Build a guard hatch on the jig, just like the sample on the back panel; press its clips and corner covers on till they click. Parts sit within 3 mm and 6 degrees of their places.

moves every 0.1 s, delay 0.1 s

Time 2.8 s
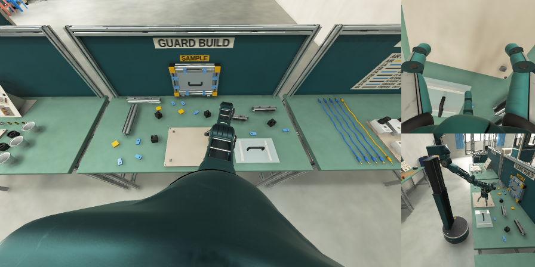C558 R529691356500600500522500598148t500416653i573542653m427542653e519608314

hold
R500500502501499500500t500506500i495497500m505497500
R500499506503498499500t500512500i490494500m510494500
R494500508504490499500t500511500i490494500m510494500
R484501509504477500500t500509500i491495500m509495500
R474502507503466501500t500506500i491495500m509495500
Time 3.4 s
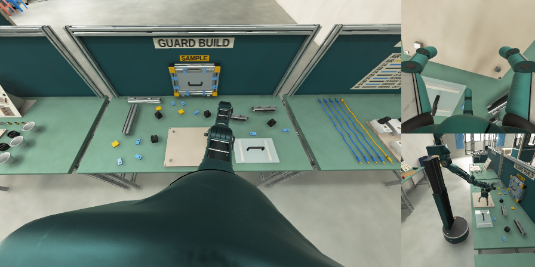C558 R526691360500600505505495600125t500429653i561535653m439535653e515611313

R467504503500458501500t500505500i491495500m509495500
R462503501499454501500t500505500i491495500m509495500
R461501502500454501500t500507500i491495500m509495500
R461500501501454502500t500508500i490494500m510494500
R461499501501453502500t500508500i490494500m510494500
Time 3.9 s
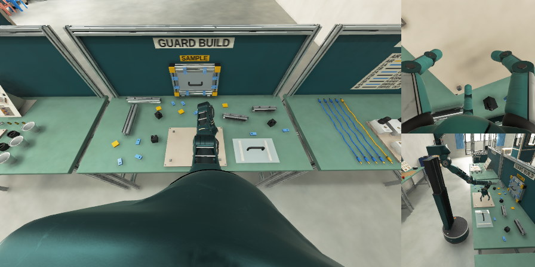C558 R507692361494600503430493571097t500439653i547527653m453527653e500619307

R462498499501453501500t500508500i490494500m510494500
R462498498500454500500t500508500i490494500m510494500
R462498498500454500500t500508500i495497500m505497500
R461497498501453501500t500510500i495497500m505497500
R462496497502453501500t500512500
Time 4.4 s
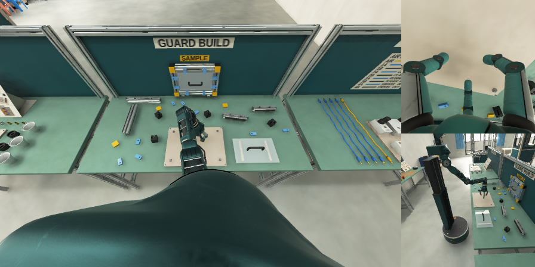C558 R486691360492600497401492492070t500452653i536521653m464521653e489628297

R462495496502454500500t500504499i493496498m507496498
R463495495502454499500t500514496i480488493m520488493
R463495494503454499500t500503499i498499499m502499499
R465495493503456499500t500501501i506504502m494504502
R469495493503461498500
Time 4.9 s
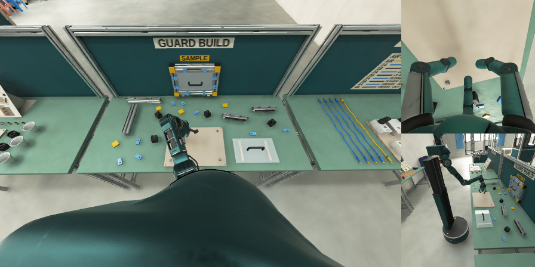C558 R466688357498600497441496420050t500463652i527516651m472516651e484634285

R477497495503470499500
R486500498503481500500
R493502499502491500500
hold
hold
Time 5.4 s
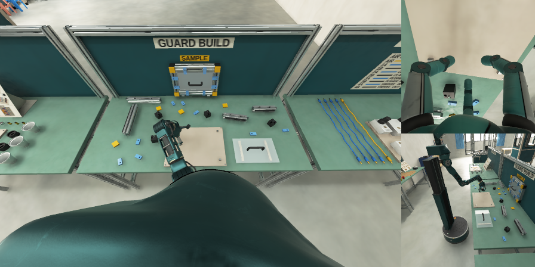C558 R459688356500600500469500405060t500462653i533519653m467519653e484636281

hold
B503500494
B511500480
B520499461
R503501503 B527499447
B529498444
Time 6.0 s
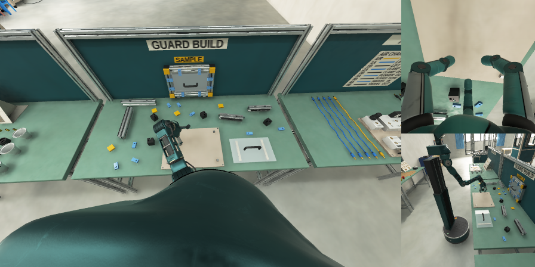C558 R459687357500600501469501405060t500462653i533519653m467519653e486636284

R502501503 B527499448
B521499461
B511500480
R498498495 B507500495
R497498496 B515500502
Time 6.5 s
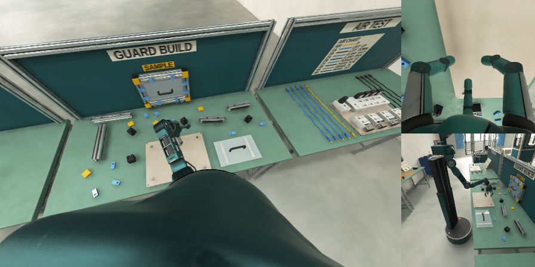C558 R459688356500600500469500405060t500462653i533519653m467519653e483636280

R498500499 B530500503
B543500503
B553500503
R502503506 B559500504
B561500504
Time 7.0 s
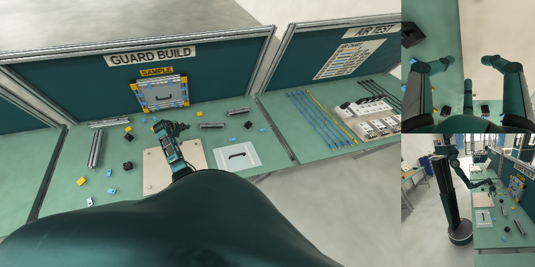C558 R459688356500600500469500405060t500462653i533519653m467519653e484636283

B559500504
B553500503
B544500503
B533500502
B519500501
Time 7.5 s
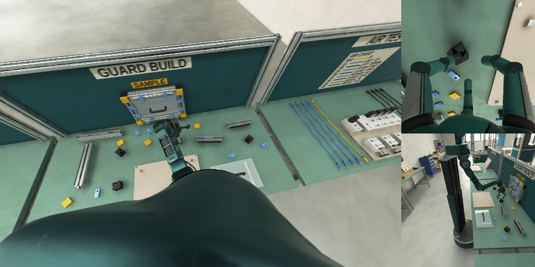C558 R459688356500600500469500405060t500462653i533519653m467519653e484636281

hold
hold
hold
hold
hold
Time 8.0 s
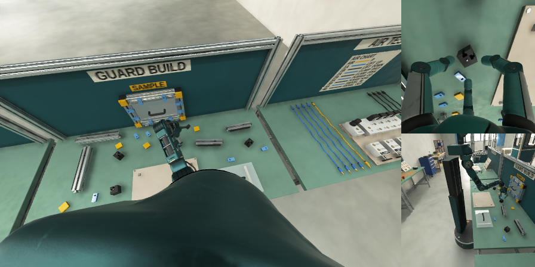C558 R459687357500600501469500405060t500462653i533519653m467519653e484636282

hold
hold
hold
hold
hold
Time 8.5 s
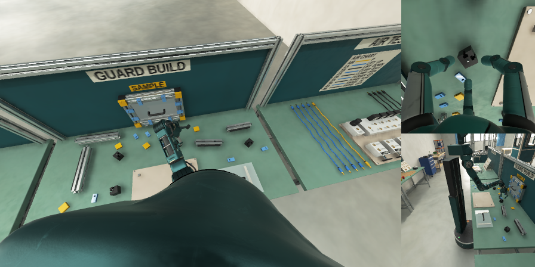C558 R459688356500600500469500405060t500462653i533519653m467519653e484636281

R500507501
R500513501
R500510500
hold
hold
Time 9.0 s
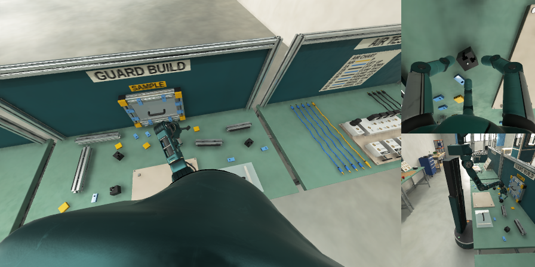C558 R459691356500600500469500405060t500462653i533519653m467519653e484636280

R500500499
hold
R500507501
R501518501
R502524500
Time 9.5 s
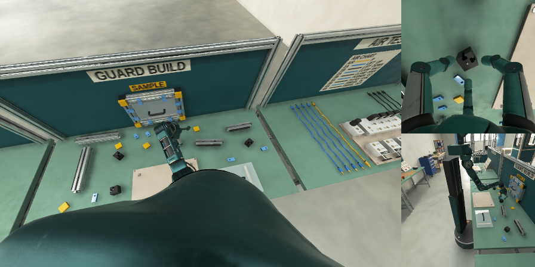C558 R459692356500600500469500405060t500462653i533519653m467519653e484636280

R502522500
R501515500
hold
hold
hold
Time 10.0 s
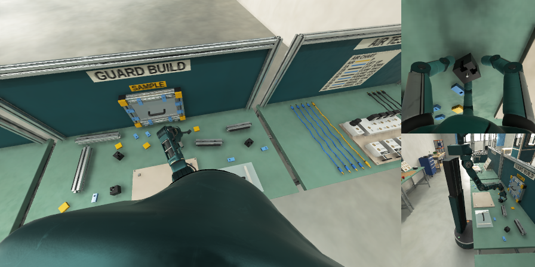C558 R459701356500600500469500405060t500462653i533519653m467519653e484636281

hold
Rt500506500i495497500m505497500
Rt500511500i490494500m510494500
Rt500504500i498499500m502499500
Rt500505499i493496498m507496498
Rt500508497i490494496m511494496
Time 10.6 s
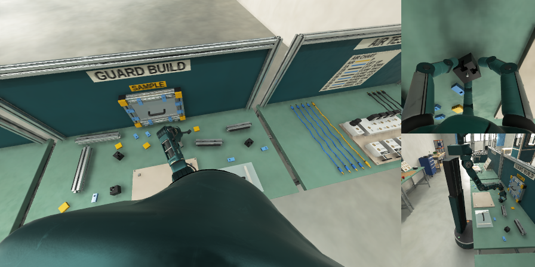C558 R459701356500600500469500405047t500469653i527516653m472516653e484636281

Rt500511496i486492494m515492494
R500497500i491495496
R499490500t500512496i492495497m514492495
R496479492500498500500
R491466477500494500500
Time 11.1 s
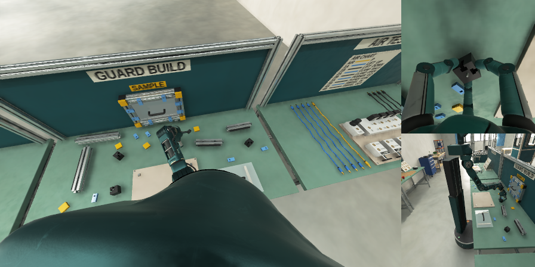C558 R459700356500600500469500405039t500470652i521512650m474515652e484636281

R485463460500489500500
R479470446499484500500
R476480437499482500500
R474487434499481500500
R474492434499481499500
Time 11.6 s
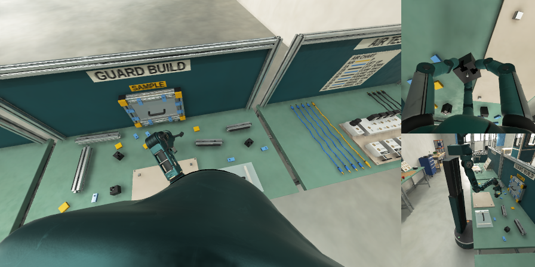C558 R449683331500600501493501400039t500470652i521512650m474515652e489644261

R474495434499481500500
R474498433499481500500i492495497m514491495
R473500432499481500500m514491495
R473500432499481500500m513491494
R473500433499481500500m513490494
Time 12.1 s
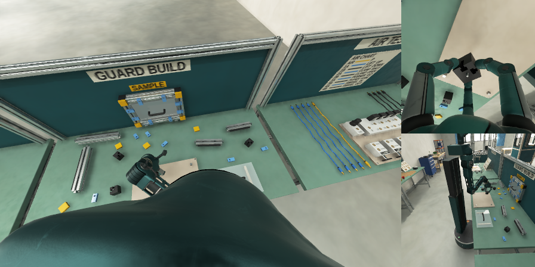C558 R437681298500600501525501403039t500470652i521512651m474515652e495646249

R473501433498480500500m513490494
R473501433498480500500m513490494
R474501435499482501500m513490494
R476501439499483501500m513490494
R481502452499486500500m513490494
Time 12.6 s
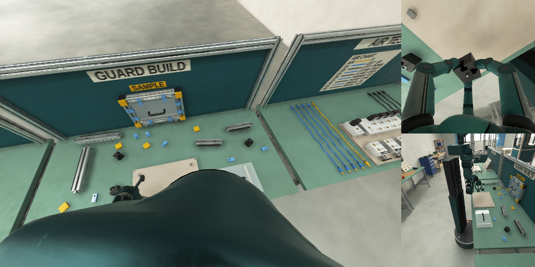C558 R422682260500600501559501419039t500470652i521512651m474515652e494646245

R488504471498492500500m513490494
R494505487498497500500m513490494
R498502496i492495496m513490494
R500500499i492495496m513490494
Ri492494496m513490494
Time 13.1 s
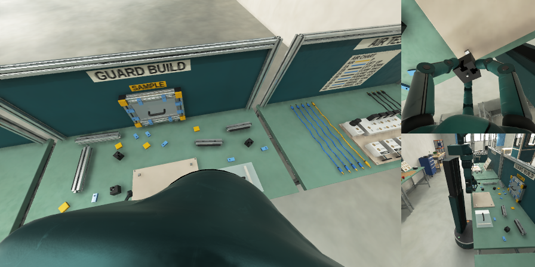C558 R417683249500600500567500426039t500470652i521512651m474515652e491646244

Ri492495496m513489494
R500506501i493495497m513489494
R500517502i493495497m512489494
R501524503i493494497m512489494
R502526503500500501500i492494496m512489494
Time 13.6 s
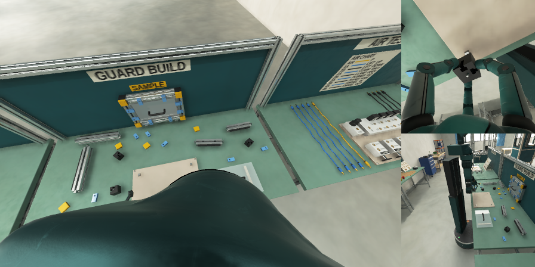C558 R417688249501600500567499426039t500470652i521512651m474515652e493646244

R502521502i492494496m512489494
R501512501i492494496m512489494
R499505501i493494497m512489494
R500504500i493494497m512489494
R500504500i493494497m512488494
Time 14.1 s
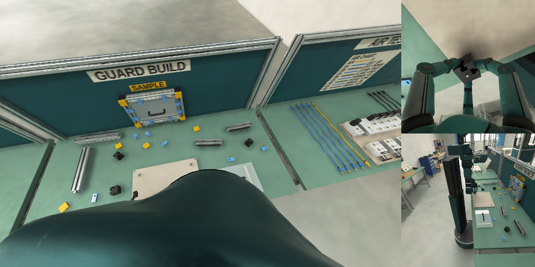C558 R418696250500600500567500426039t500470652i521512651m474515652e495646244

R500505500i493494496m512488494
R500505500i493494496m512488494
R500505500i493494497m512488494
R500504500i493494497m512488494
R500502500i493494497m512488494
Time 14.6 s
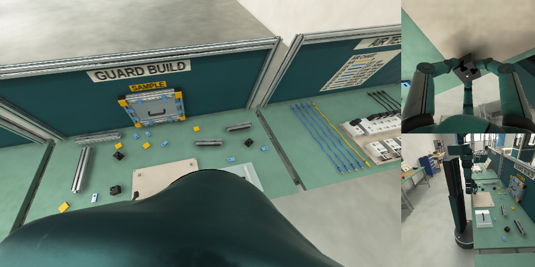C558 R418699250500600500567500426039t500470652i521512650m474515652e495646244

Ri493494497m512488494
Ri493494497m512488494
Ri493494497m512488494
Rt500506499i497497499m506494498
Rt500499500i499500500m501500500
R500500500i501500500m499500500
R500499500t500499500i501501500m499501500
R500497500t500498500i502501500m499501500
R500493500t500498500i503502500m498501500
R500484502t500493500i509505501m494503500
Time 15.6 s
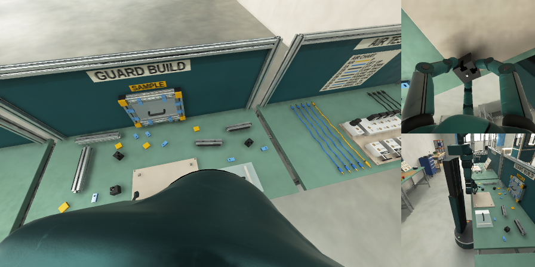C558 R418698250500600500567500426044t500467653i523513651m472516653e495646244

R502470505500501500500t500495500i509505501
R509468519500505500500i507504501
R519478540500511500500i504502501
R528490556500516499500
R533497561500518499500
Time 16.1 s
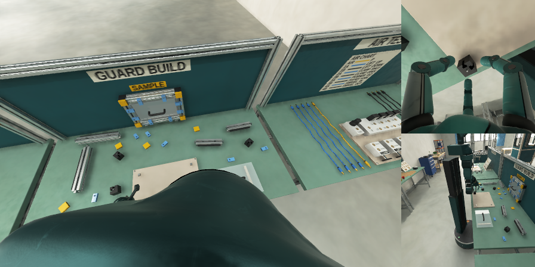C558 R423685262499600499559500419059t500462653i532519652m467519653e498646246

R536500560500519500500
R539501558501520500500
R541500557501521499500
R543500555501521499500
R545500554501521499500
